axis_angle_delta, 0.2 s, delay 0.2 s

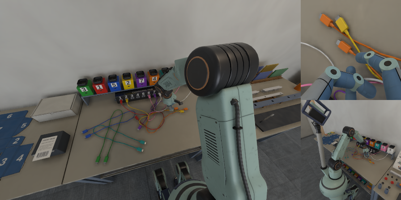R 467 -80 52, 2 -41 -91, -5 91 -41, 26, tips 0 28 102, 15 9 147, -15 9 147. Base. Camera 60 192 644, 64 -16 -75, -24 -97 0

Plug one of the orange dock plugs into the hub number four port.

position: 0.5 -3.2 -1.5; thumb: 0.0 0.0 0.0; index: 0.0 0.0 0.0; middle: 0.0 0.0 0.0
base: 0.0 0.0 0.0
